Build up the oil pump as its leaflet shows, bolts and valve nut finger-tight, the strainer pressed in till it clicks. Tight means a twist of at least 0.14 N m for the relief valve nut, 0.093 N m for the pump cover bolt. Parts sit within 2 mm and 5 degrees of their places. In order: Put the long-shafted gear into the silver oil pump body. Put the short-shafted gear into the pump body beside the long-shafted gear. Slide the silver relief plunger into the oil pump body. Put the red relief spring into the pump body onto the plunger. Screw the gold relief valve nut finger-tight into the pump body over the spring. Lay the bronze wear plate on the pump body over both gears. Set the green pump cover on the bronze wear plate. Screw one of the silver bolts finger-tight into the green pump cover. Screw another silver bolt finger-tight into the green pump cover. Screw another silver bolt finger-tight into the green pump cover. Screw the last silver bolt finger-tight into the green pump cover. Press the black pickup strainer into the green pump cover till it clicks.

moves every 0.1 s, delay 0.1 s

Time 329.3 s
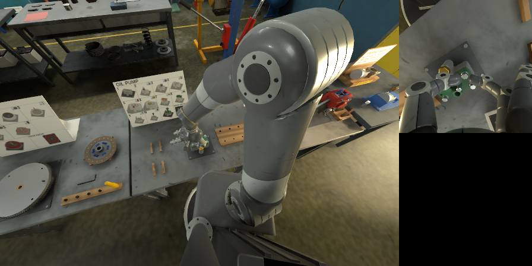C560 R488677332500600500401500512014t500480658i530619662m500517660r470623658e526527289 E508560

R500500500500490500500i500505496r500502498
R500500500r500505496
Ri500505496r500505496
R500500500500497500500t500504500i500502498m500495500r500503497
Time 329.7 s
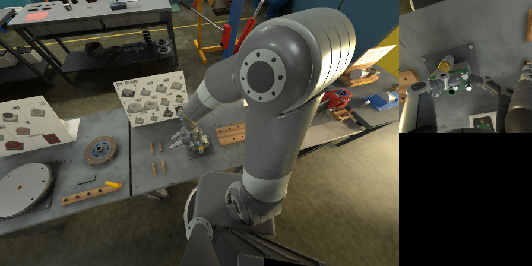C560 R488677332500600500400500503014t500480658i530624658m500517660r470624657e526527290 E508560

R500500500500478500500t500505500
R500500500500461500500t500505500m500495500
R500500500500471500500t500501500m500494500
R500500500m500499499
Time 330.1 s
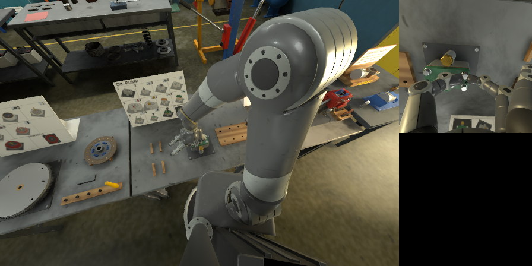C560 R488677332500600500407500464006t500484658i530622659m500513661r470622660e528527291 E508560

Rt500501498i500502498m500496497r500502498
R501500500500505500500t500504497i500498502m500493495r500499501
R501500500500524500500i500493505r500494505
R500500500500544500500i500491507r500492506
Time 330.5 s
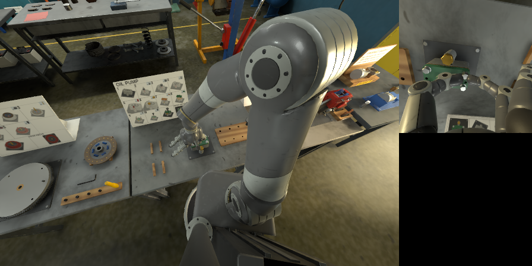C560 R488677332500600500402500478006t500484658i530619662m500512660r470619662e527527291 E508560

R500500500500553500500t500505498i500492506m500491496r500491507
R500500500500554500500t500505497i500496503m500491495r500493505
R500499500500553500500t500506497i500499501m500490495r500493505
R500500500500553500500r500496503
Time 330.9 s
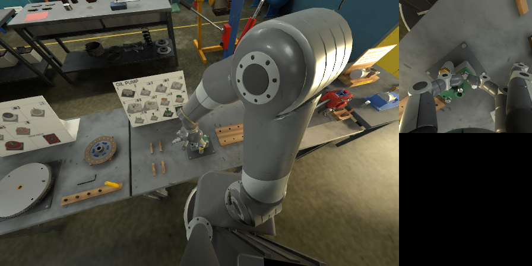C560 R488677332500600500418500557006t500483658i530609670m500512660r470610669e524526288 E508560

R500500500500554500500m500489494r500497502
R500500500500554500500
R500500500500553500500
R500500500500549500500
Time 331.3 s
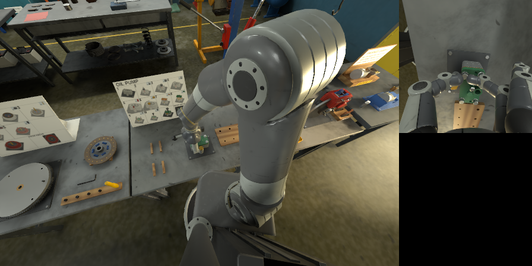C560 R488677332500600500488500599006t500483658i530609670m500512660r470605672e521526286 E508560

R499500500500530500500i500499501r500503498
R499500500500510500500
hold
hold
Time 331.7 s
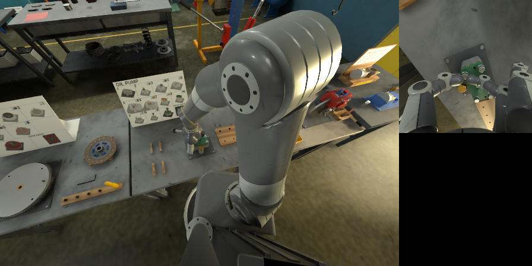C560 R488677332500600500516500599006t500483658i530606671m500512660r470605672e519526285 E508560

Rt500505498m500492496r500502499
R499500500501498500500t500502499m500497499r500501500
Rt500499500i500501499m500501500r500499500
R499500500500494500500t500497500m500502500r500499501
R499500500500475500500t500496500m500504500
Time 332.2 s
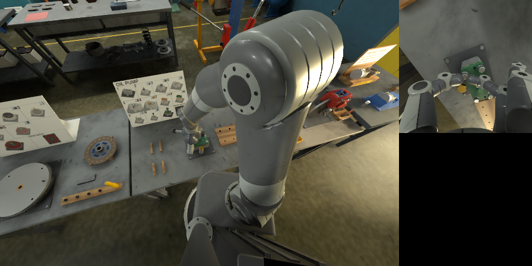C560 R488677332500600500511500599007t500483658i530604673m500513661r470602674e520526285 E508560

R500500500500456500500i500506496m500505500r500507496
R500500500500448500500i500514490
R500500500500447500500i500513491r500513491
R500500500500446500500i500517487r500516488
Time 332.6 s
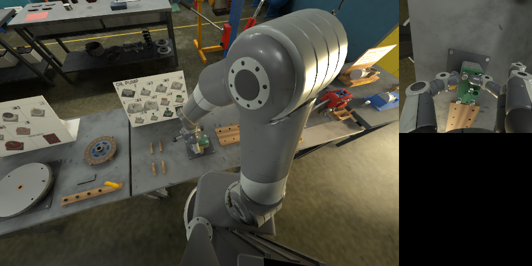C560 R488677332500600500441500581014t500480658i530610669m500517661r470609670e523526288 E508560

R500500499500446500500t500501500
R500500499500447500500i500509493r500510492e504500503
R500500500500451499500i500505496r500505495
R500500500500470499500i500504496r500503497
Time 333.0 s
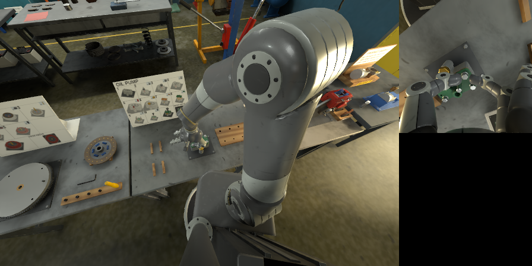C560 R488677332500600500401500512014t500480658i530622660m500518661r470623659e525527290 E508560

R501500500500490500500
Ri500503497
R500499500i500505496
R500499500500497500500t500504500i500504496m500495499
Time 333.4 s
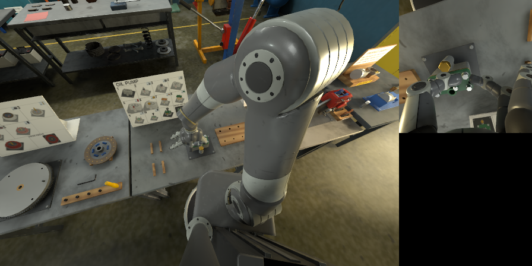C560 R488677332500600500400500503014t500481658i530622660m500518661r470624657e526527290 E508560

R500500500500478500500t500505500m500494499
R500500500500461500500
R500500500500471500500t500499500m500495500
Rt500500499m500498499
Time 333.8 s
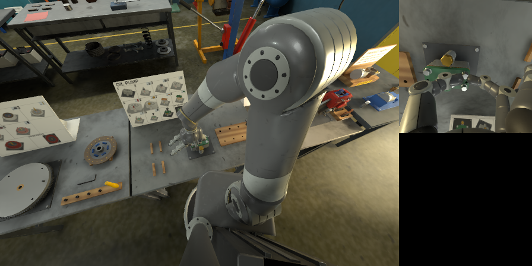C560 R488677332500600500407500464006t500484658i530624657m500513660r470624657e527527291 E508560

Rt500502498i500496503m500495497r500497503
R501500500500505500500t500505497i500493506m500493495r500493506
R501500500500524500500i500493506m500492495
R500500500500544500500t500506497i500492506m500490495r500492506
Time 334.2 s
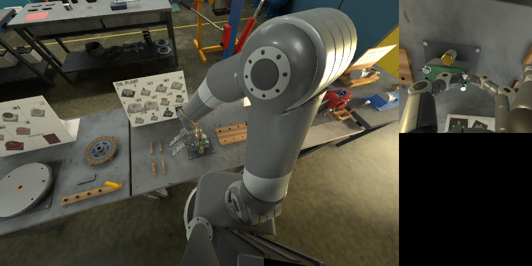C560 R488677332500600500402500479006t500484658i530619661m500513660r470619662e527527290 E508560

R500500500500553500500i500492506r500492506
R500500500500554500500i500492506r500492506
R500500500500553500500i500492505r500492505
R500500500500553500500i500492505r500492505
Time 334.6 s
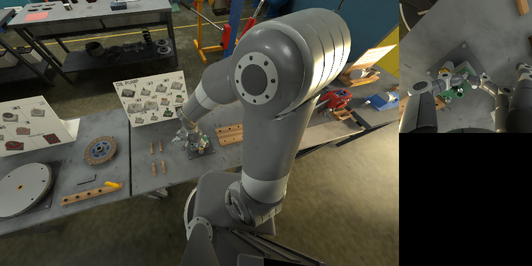C560 R488677332500600500418500557006t500484658i530610668m500512660r470610668e523527288 E508560

R500500500500554500500i500492505r500492505
R500500500500554500500i500492505r500492505
R500500500501553500500i500492504r500493504
R500500500501549500500i500493504r500496502
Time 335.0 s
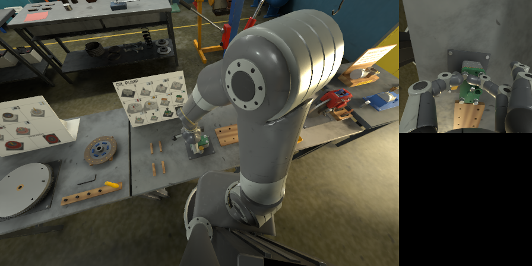C560 R488677332500600500488500599006t500484658i530601674m500512660r470601674e520527286 E508560

R499500500500530500500
R499500500500510500500i500496502r500498500
hold
Ri500499500r500497501
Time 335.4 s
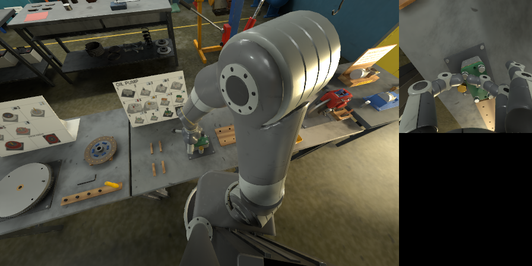C560 R488677332500600500516500599006t500484658i530595677m500512660r470597675e519526285 E508560

Rt500505498i500499500m500493496r500498501
Rt500502499i500501500m500497499r500500501
R499500500500494500500t500499500m500501500r500501500
R499500500500475500500t500497500m500502500
R499500500500455500500t500496500m500504500
